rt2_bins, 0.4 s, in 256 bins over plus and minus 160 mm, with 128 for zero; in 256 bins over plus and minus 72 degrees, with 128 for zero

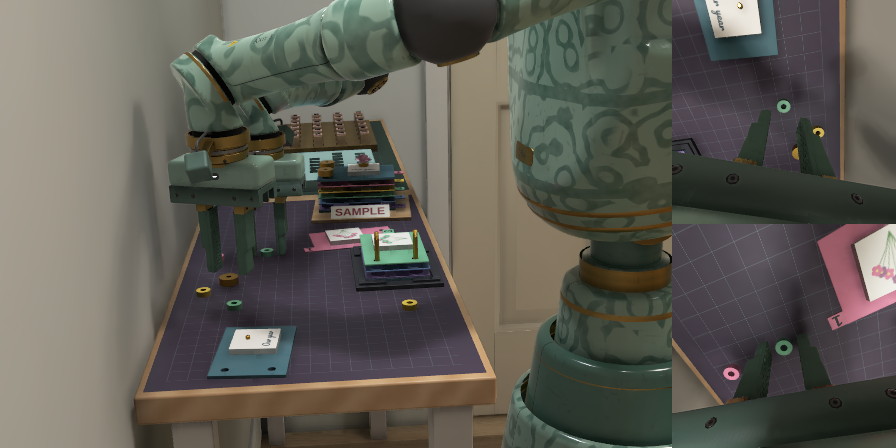R 504 -26 14, 0 1 -100, -97 26 0, 29. L 560 150 58, -1 0 -100, 86 -51 -1, 29. Base. Camera 589 1147 406, -15 -94 -30, -98 17 -5

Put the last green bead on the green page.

0 128 128 128 128 128 128 228 128 128 128 128 128 128 189 128 128 128
